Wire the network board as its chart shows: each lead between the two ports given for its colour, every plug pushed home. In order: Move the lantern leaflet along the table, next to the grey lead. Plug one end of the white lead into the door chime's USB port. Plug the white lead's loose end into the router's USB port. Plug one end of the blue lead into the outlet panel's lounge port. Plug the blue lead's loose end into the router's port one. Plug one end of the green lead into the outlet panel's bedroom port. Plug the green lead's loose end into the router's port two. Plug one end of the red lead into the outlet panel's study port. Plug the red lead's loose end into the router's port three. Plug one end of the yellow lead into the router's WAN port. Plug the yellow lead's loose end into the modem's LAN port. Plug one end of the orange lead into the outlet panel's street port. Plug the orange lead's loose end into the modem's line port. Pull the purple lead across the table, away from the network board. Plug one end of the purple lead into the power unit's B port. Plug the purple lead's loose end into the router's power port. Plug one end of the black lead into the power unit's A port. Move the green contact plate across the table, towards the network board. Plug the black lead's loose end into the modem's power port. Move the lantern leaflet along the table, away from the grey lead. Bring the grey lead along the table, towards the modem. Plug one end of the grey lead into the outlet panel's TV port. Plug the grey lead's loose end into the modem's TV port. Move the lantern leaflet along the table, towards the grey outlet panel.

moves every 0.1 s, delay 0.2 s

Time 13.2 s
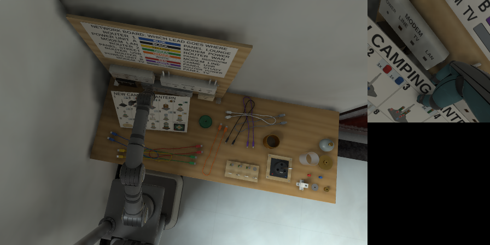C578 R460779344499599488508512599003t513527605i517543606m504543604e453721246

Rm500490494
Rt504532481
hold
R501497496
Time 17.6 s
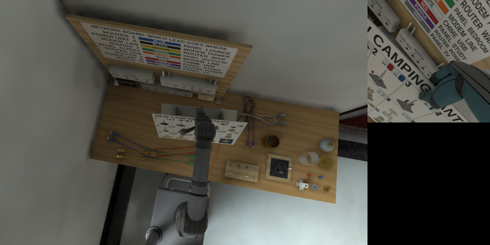C578 R520737303498599488508512599000t513532603i518541604m503541602e511703207

B501477500
R505499499i498481489 B502468500
B502459500
B502452499
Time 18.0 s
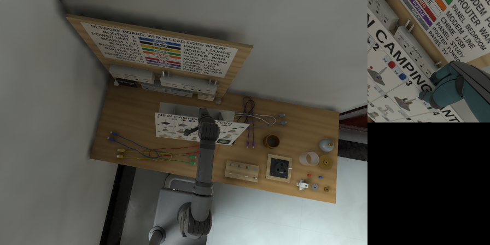C578 R525737303499599488508512599000t513532603i518541604m503541602e516703206

B502445499
B503438500
B504433500
B504429500
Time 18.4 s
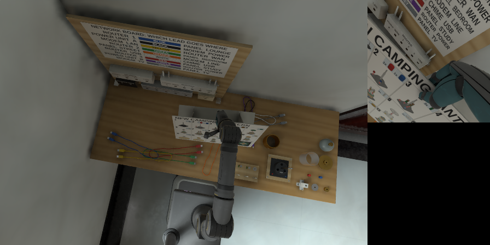C578 R545737300499599488508512599000t513532603i517541604m503541602e534703204

B504426499
B504423500
B504422500
B504422500
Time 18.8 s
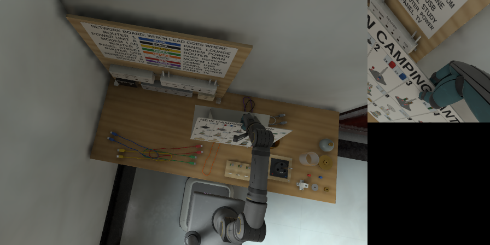C578 R574737296499599488508512599000t513532603i517541604m503541602e562703200

B504424499
B504427499
B503431500
B503435500
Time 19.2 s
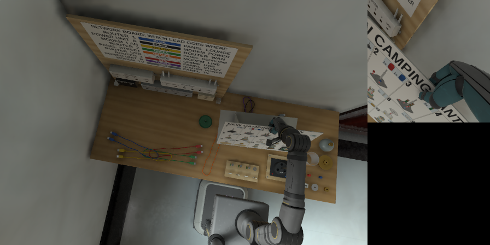C578 R604737292499599488508512599000t513532603i517541604m503541602e592703196

B503441500
Rt503532482m501489493 B503448499
B502455500
B502463500
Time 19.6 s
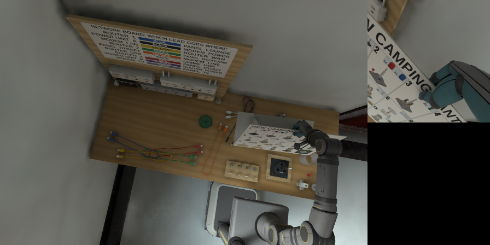C578 R630737289498599488508512599000t513532603i517541604m503541602e618703192

B502472500
B501481500
B500490500
hold
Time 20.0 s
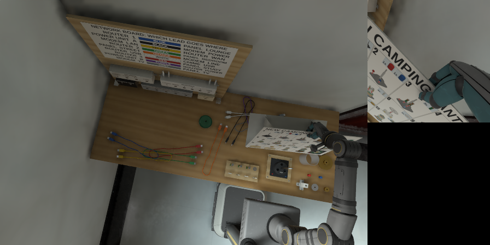C578 R644737287498599488508512599000t513532603i517541604m504541602e634703190

hold
hold
hold
R515503512501501500500
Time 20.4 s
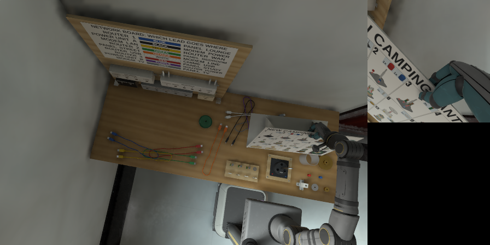C578 R644737287499599488508512599000t513532603i517541604m504541602e636703190

R529507524502503500500
R541511535503504499500
R544514538504505499500
R538519538504504499500
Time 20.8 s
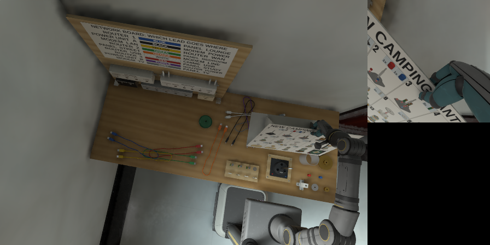C578 R649738291498599489510511599000t513532603i517541604m504542602e637704193

R531525537
R521528531502502500500
R512526524
R505517514
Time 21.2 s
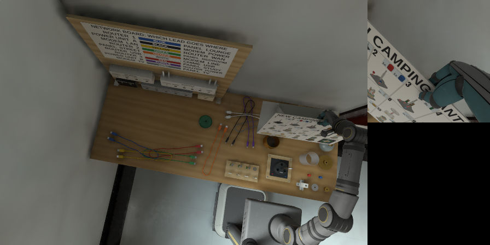C578 R662745304499600492514508599000t513532603i517541604m504541602e642711205

hold
Ri498481489m501488492
hold
hold
